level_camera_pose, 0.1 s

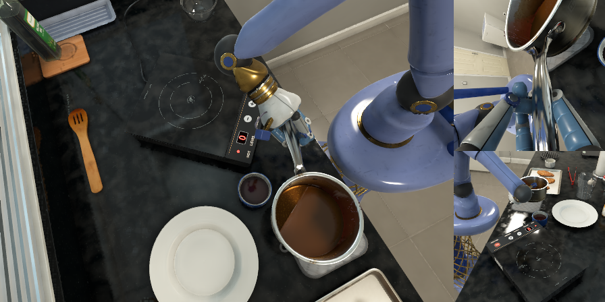R 154 515 208, 65 55 -53, -35 83 44, 29, tips 0 29 103, -13 -4 125, 14 -21 111. Camera 1596, -5 93 36, 100 6 0
R539629302565555447465583544029t500500500i500500500m500500500

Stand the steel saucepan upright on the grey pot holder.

R543633300566553446466585540014t500481524i529524403m464519417
